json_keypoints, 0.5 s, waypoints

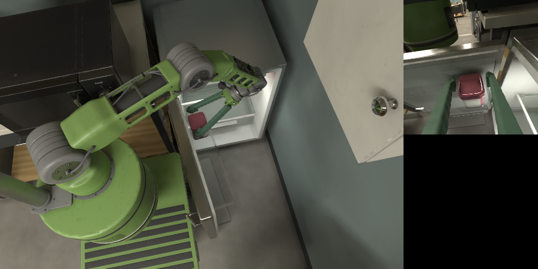R 311 -369 249, -9 81 -58, 99 11 -1, 102. Camera -268 -367 1347, 42 -2 -91, -18 -98 -7
{"arm": {"points": [322.2, -465.6, 318.9, 250.5, -375.4, 249.2, 371.9, -362.0, 248.5]}}

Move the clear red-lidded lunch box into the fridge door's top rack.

{"arm": {"points": [306.2, -527.3, 367.6, 254.9, -424.6, 297.1, 376.4, -437.2, 296.2]}}
